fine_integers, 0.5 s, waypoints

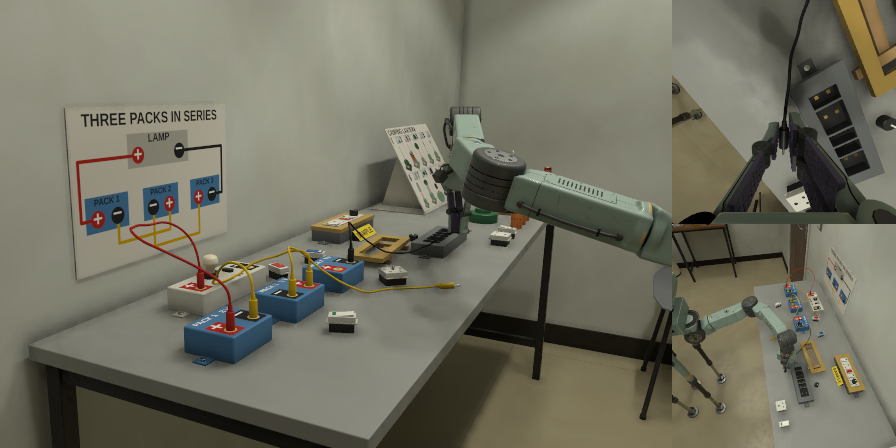R 709 -290 75, -1 -3 -100, 86 -51 0, 12. Base. Camera 355 1145 388, 42 -88 -21, -90 -43 2
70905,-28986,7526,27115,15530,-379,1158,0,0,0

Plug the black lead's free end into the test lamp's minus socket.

77415,-20108,15284,28610,14830,3249,0,1,20,0
